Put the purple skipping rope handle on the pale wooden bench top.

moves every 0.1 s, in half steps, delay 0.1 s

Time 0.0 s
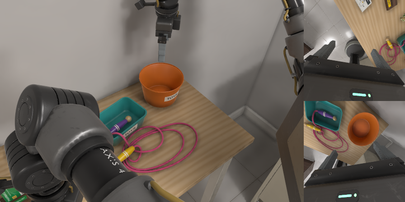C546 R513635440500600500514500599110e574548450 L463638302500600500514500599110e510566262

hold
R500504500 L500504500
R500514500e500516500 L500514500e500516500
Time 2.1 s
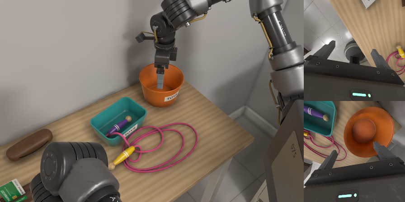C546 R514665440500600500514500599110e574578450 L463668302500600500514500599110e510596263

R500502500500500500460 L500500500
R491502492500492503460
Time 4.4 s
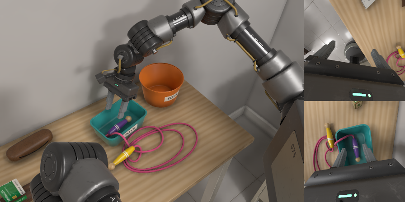C546 R473679407475593472425500566050e549597446 L463668302500600500514500599110e510596262

R503538500
R503558500500504500500
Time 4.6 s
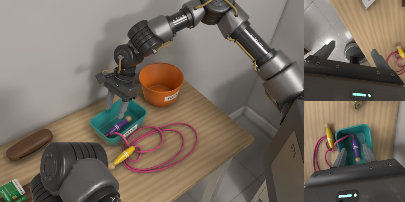C546 R473681407475593472426500567050e548598446 L463668302500600500514500599110e510596262

R502564499
R502564499
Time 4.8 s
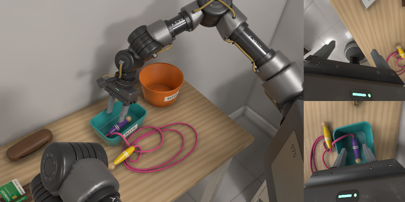C546 R473687407475593472426500568050e547602447 L463668302500600500514500599110e510596262

R502554499
R501544502
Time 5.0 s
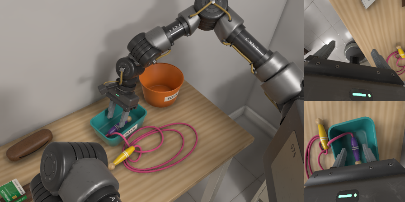C546 R473693406475593472427500568050e545605448 L463668302500600500514500599110e510596262

R501536502
R500528500
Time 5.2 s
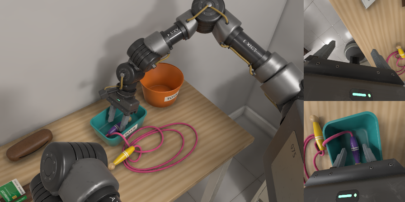C546 R473697406475593472427500568050e544607448 L463668302500600500514500599110e510596262

R500518500
R500508500
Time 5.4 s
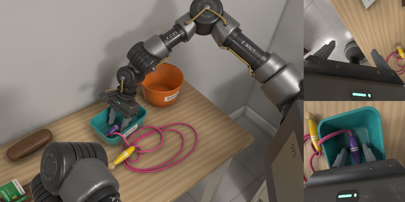C546 R473700406475593472427500568050e544608448 L463668302500600500514500599110e510596262

hold
hold
